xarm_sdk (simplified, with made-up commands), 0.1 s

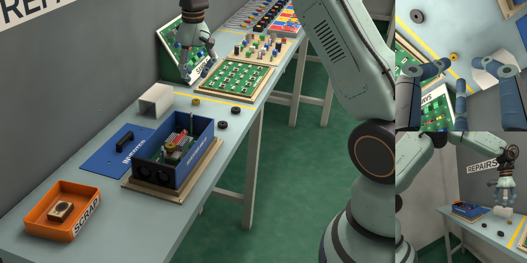R 471 -274 117, -1 1 -100, 93 38 0, 38, tips 0 -27 147, 24 14 147, -23 13 147. Base. Camera 48 700 613, 33 -77 -54, -92 -39 0
arm.set_servo_cartesian([471.4, -273.9, 117.5, -179.8, -0.9, 112.1])
arm.set_gripper_position(230)
arm.move_thumb(0.0, -27.1, 146.7)
arm.move_index(23.7, 13.9, 147.1)
arm.move_middle(-23.5, 13.3, 147.1)
base.move(0.0, 0.0, 0.0)

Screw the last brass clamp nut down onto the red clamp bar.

arm.set_servo_cartesian([477.5, -301.2, 83.5, -179.8, -0.2, 119.1])
arm.set_gripper_position(233)
arm.move_thumb(0.0, -27.8, 146.9)
arm.move_index(24.4, 14.2, 146.8)
arm.move_middle(-23.6, 13.3, 147.0)
base.move(-0.1, 0.1, 0.0)
